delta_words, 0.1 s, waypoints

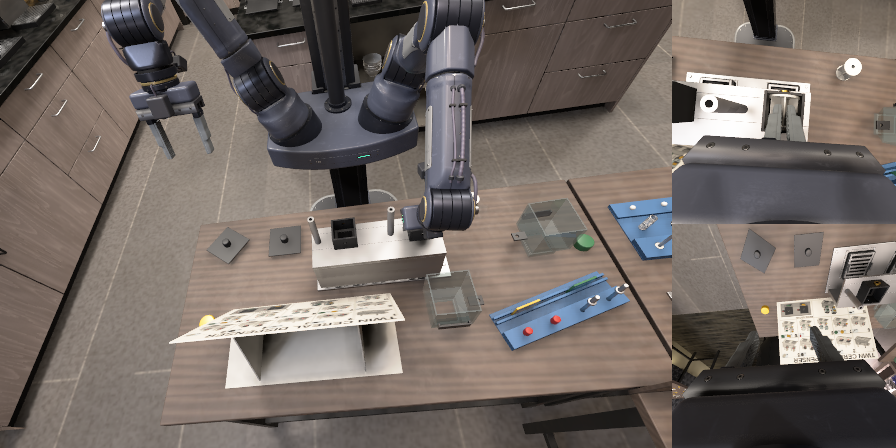R -355 431 496, 2 94 -34, 100 0 6, 72. L 116 646 429, -3 86 50, 100 0 7, 7. Base. Camera 832, -11 83 55, 99 13 0

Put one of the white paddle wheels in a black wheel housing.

R right 0 tipaway 0 L left 1 down 1 tipaway 0 open 5 B499499500
